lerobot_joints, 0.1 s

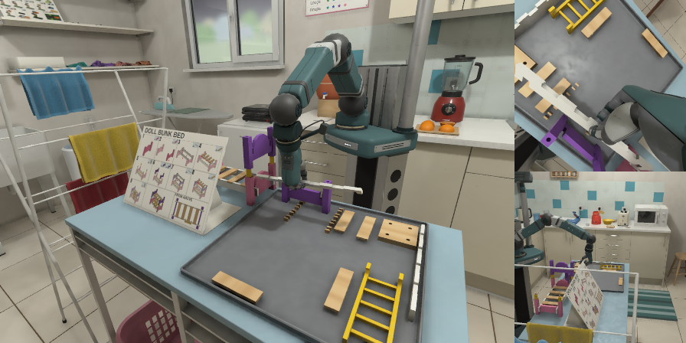R joints -35 48 70 74 -1, 483 316 140, -61 -44 -66, 53 39 -75, 0, tips 15 35 124, 17 53 126, 6 44 66. Torso joints 637. Base. Camera 850 930 462, -32 -87 -37, -93 36 -4
{"j1.pos": -35.1, "j2.pos": 48.4, "j3.pos": 69.9, "j4.pos": 73.5, "j5.pos": -0.6, "grip.pos": 0, "thumb_x.pos": 14.9, "thumb_y.pos": 34.7, "thumb_z.pos": 123.9, "index_x.pos": 16.6, "index_y.pos": 52.6, "index_z.pos": 125.5, "middle_x.pos": 6.4, "middle_y.pos": 43.6, "middle_z.pos": 65.9, "t1.pos": 637.4, "forward.pos": 0.0, "left.pos": 0.0, "turn_left.pos": 0.0}

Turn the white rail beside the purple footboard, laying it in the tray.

{"j1.pos": -35.3, "j2.pos": 46.0, "j3.pos": 74.1, "j4.pos": 62.7, "j5.pos": -1.0, "grip.pos": 0, "thumb_x.pos": 16.2, "thumb_y.pos": 44.1, "thumb_z.pos": 121.2, "index_x.pos": 18.4, "index_y.pos": 41.8, "index_z.pos": 121.5, "middle_x.pos": 6.3, "middle_y.pos": 43.6, "middle_z.pos": 65.8, "t1.pos": 637.4, "forward.pos": 0.0, "left.pos": 0.0, "turn_left.pos": 0.0}
